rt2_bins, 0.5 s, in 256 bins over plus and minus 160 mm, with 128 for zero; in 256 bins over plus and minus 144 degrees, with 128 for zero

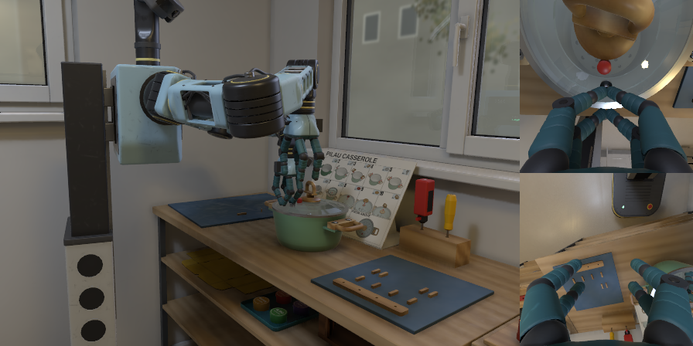R 354 -279 290, 0 0 -100, 0 100 0, 65, tips 19 -41 131, 19 40 131, -19 40 131, -19 -40 131. L 455 -7 154, 0 0 -100, 24 -97 0, 0, tips 18 7 129, 19 -6 129, -19 -6 131, -19 6 131. Base. Camera -92 -1147 446, 37 92 -16, 93 -37 1

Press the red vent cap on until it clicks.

0 128 128 128 128 128 128 107 128 128 128 128 128 128 128 128 128 128 128 128 130 129 128 128 128 128 255 128 128 128 128 130 128 128 129 128 128 127 128 128 128 128
